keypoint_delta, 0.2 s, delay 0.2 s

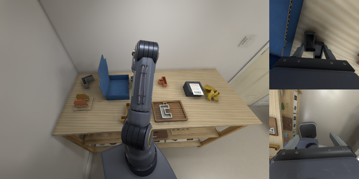R 470 306 -110, 0 100 0, 36 0 -93, 110. L 28 686 611, 0 100 0, 93 0 37, 66. Base. Head 69 50. Camera 1569, 0 77 64, 100 0 0

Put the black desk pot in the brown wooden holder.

R500500501500500500500500500 L510486492492501489509501508 B500500500
